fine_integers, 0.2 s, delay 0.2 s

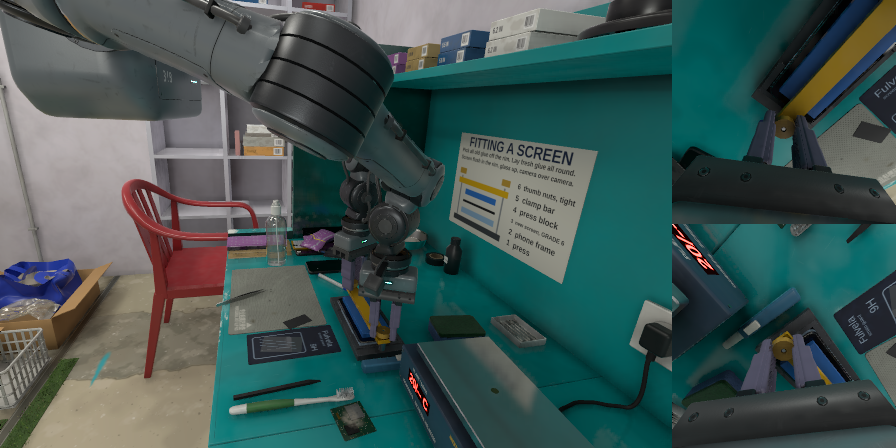R 459 -159 804, 0 0 -100, -95 30 0, 24. L 425 28 803, -1 0 -100, -77 -64 0, 24. Base. Camera 319 -706 1185, 8 95 -31, 100 -7 4
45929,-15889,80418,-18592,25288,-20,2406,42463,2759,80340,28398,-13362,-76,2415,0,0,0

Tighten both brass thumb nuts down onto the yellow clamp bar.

45909,-15887,80423,-17279,26205,-19,6,42497,2775,80348,28156,-13864,-77,5,-23,0,1
